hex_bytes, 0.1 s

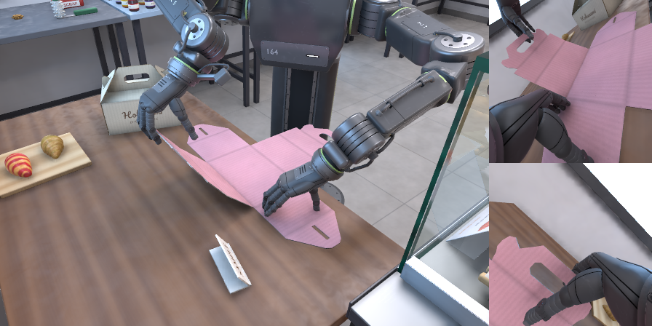R -163 385 603, -10 99 -8, -81 -13 -57, 49, tips 42 -15 98, 18 48 105, 3 45 105, -11 48 102, -23 45 91. L 92 527 559, -3 100 -1, 100 3 -3, 81, tips 12 10 103, 18 -89 104, 3 -90 105, -11 -90 102, -24 -88 86. Base. Camera 539, -1 60 80, 100 1 0

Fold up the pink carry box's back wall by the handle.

7F679E7C481880880081A8008008008008008008008008008008008008008008008008008008008008001A7800800800800800800800800800800800800800800800800800800
